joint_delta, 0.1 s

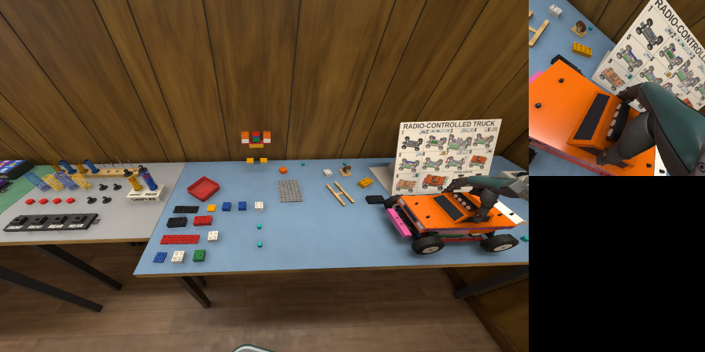R joints 79 73 -76 68 97 -57 -23, 595 -510 963, 1 -3 -100, 97 22 0, 89, tips 14 -5 125, 23 99 126, 6 99 125, -10 43 56, -22 42 51. Torso joints 668. Base. Camera 135 11 1396, 72 16 -67, 21 -98 0

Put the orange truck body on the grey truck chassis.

R499500500500499502499485t501516502i499495502m500489500r500500500l500500500 B500500500
